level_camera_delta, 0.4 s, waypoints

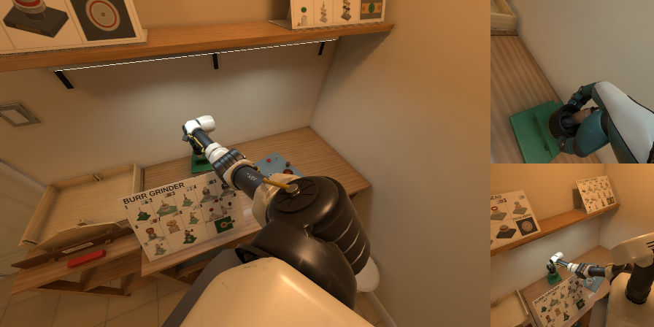R -262 626 664, 0 100 0, -74 0 67, 55, tips 15 13 124, 23 82 125, 6 83 125, -10 40 66, -21 39 59. Base. Head -55 49. Camera 772, 0 75 66, 100 0 0

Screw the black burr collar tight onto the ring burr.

R499500499500568500483t501512499i500494500m500494499r500500496l501500496 B500500500
